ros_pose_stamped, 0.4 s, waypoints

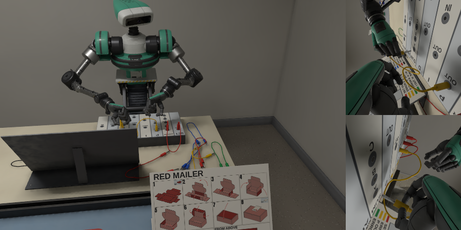R 631 -83 119, 91 4 -42, -2 100 7, 2, tips 18 34 107, 18 57 109, 6 45 63, -10 43 56, -22 42 51. L 619 82 153, 75 -12 -65, 16 99 0, 14, tips 17 -26 106, 17 -67 108, 7 -43 74, -10 -41 66, -21 -39 60. Base. Camera 2016 20 924, -87 10 -48, 12 99 0
right_pose: {position: {x: 0.6307, y: -0.0832, z: 0.1186}, orientation: {x: 0.012, y: 0.841, z: 0.034, w: 0.539}}
right_gripper: {position: 0.0022}
right_thumb: {thumb_x: 0.0177, thumb_y: 0.0336, thumb_z: 0.1068}
right_index: {index_x: 0.0184, index_y: 0.0566, index_z: 0.1086}
right_middle: {middle_x: 0.0064, middle_y: 0.0449, middle_z: 0.0628}
right_ring: {ring_x: -0.0102, ring_y: 0.0429, ring_z: 0.0555}
right_little: {little_x: -0.0222, little_y: 0.0420, little_z: 0.0506}
left_pose: {position: {x: 0.6189, y: 0.0816, z: 0.1528}, orientation: {x: 0.072, y: 0.907, z: -0.033, w: 0.414}}
left_gripper: {position: 0.0142}
left_thumb: {thumb_x: 0.0170, thumb_y: -0.0260, thumb_z: 0.1062}
left_index: {index_x: 0.0172, index_y: -0.0672, index_z: 0.1076}
left_middle: {middle_x: 0.0066, middle_y: -0.0430, middle_z: 0.0739}
left_ring: {ring_x: -0.0097, ring_y: -0.0406, ring_z: 0.0662}
left_little: {little_x: -0.0211, little_y: -0.0388, little_z: 0.0598}
base: {forward: 0.0000, left: 0.0000, turn_left: 0.000}

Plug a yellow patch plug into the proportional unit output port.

right_pose: {position: {x: 0.6272, y: -0.0787, z: 0.1146}, orientation: {x: -0.011, y: 0.839, z: -0.002, w: 0.543}}
right_gripper: {position: 0.0000}
right_thumb: {thumb_x: 0.0182, thumb_y: 0.0408, thumb_z: 0.1037}
right_index: {index_x: 0.0196, index_y: 0.0503, index_z: 0.1048}
right_middle: {middle_x: 0.0064, middle_y: 0.0449, middle_z: 0.0629}
right_ring: {ring_x: -0.0103, ring_y: 0.0431, ring_z: 0.0551}
right_little: {little_x: -0.0218, little_y: 0.0420, little_z: 0.0507}
left_pose: {position: {x: 0.6195, y: 0.0820, z: 0.1535}, orientation: {x: 0.072, y: 0.907, z: -0.033, w: 0.414}}
left_gripper: {position: 0.0149}
left_thumb: {thumb_x: 0.0175, thumb_y: -0.0253, thumb_z: 0.1066}
left_index: {index_x: 0.0172, index_y: -0.0674, index_z: 0.1074}
left_middle: {middle_x: 0.0066, middle_y: -0.0427, middle_z: 0.0732}
left_ring: {ring_x: -0.0098, ring_y: -0.0398, ring_z: 0.0658}
left_little: {little_x: -0.0209, little_y: -0.0388, little_z: 0.0604}
base: {forward: 0.0001, left: -0.0001, turn_left: 0.000}
